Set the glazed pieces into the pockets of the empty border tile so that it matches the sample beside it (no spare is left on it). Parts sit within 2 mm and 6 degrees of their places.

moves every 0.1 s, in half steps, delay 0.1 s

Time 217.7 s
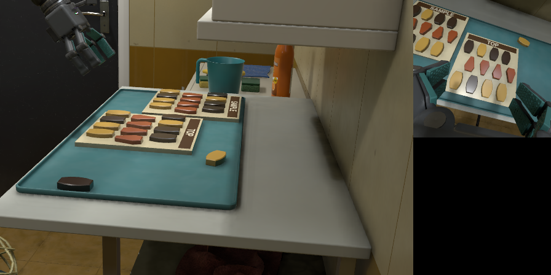C519 R443557547562579495492500400110e338461466

hold
hold
hold
hold
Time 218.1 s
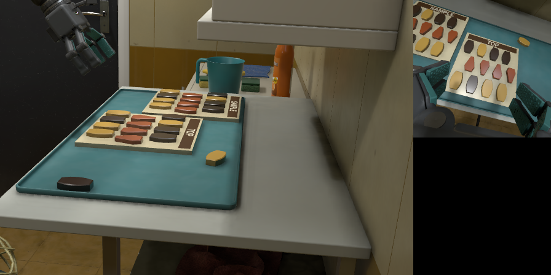C519 R443557547562579495492500400110e338461466

hold
hold
hold
hold
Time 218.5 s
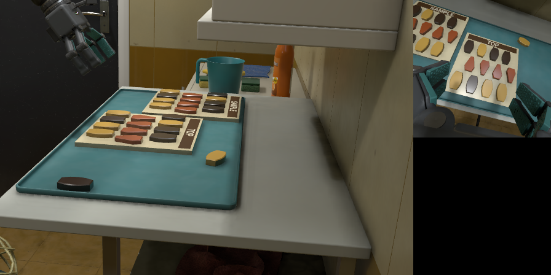C519 R443557547562579495492500400110e338461466

done
